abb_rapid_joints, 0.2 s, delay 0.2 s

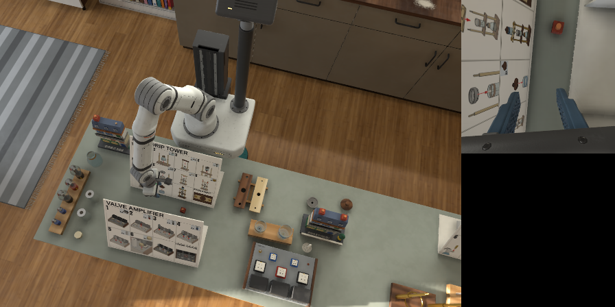R joints 21 27 134 14 24 47, 403 -106 915, -3 12 -99, 99 17 -1, 47. Torso joints 562. Base. Camera 824 285 2474, -39 -7 -92, -24 97 3
MoveAbsJ [20.7,26.7,133.7,14.1,24.3,46.6], vmax, fine, tool0;
g_MoveTo 46.5;
Set_torso [561.6];
Set_base [0.0,0.0,0.0];

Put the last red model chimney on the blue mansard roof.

MoveAbsJ [6.3,32.2,134.3,29.2,15.6,59.5], vmax, fine, tool0;
Set_base [-0.1,-0.1,0.0];
